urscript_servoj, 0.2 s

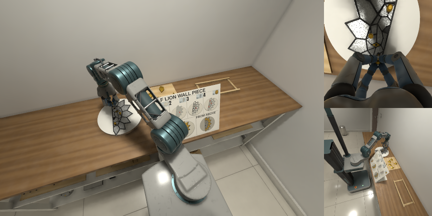R joints -15 -15 47 69 0 64 -24, 643 292 88, 0 0 -100, 58 81 0, 11, tips 0 -16 157, 16 0 156, 0 15 157, -14 0 157. Torso joints 576. Base. Camera 11 140 741, 59 -19 -79, -30 -95 0
servoj([-0.2698, -0.2579, 0.8186, 1.1986, -0.0047, 1.1229, -0.4180])
rq_move(237)
set_thumb([0.000, -0.016, 0.157])
set_index([0.016, 0.000, 0.156])
set_middle([0.000, 0.015, 0.157])
set_ring([-0.014, 0.000, 0.157])
set_torso([0.576])
set_base([0.000, 0.000, 0.0000])

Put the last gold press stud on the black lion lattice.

servoj([-0.2689, -0.2608, 0.8602, 1.2130, -0.0042, 1.0665, -0.4167])
rq_move(255)
set_thumb([0.000, -0.013, 0.156])
set_index([0.012, 0.000, 0.155])
set_middle([0.000, 0.010, 0.155])
set_ring([-0.010, 0.000, 0.155])
set_base([0.000, 0.000, 0.0003])
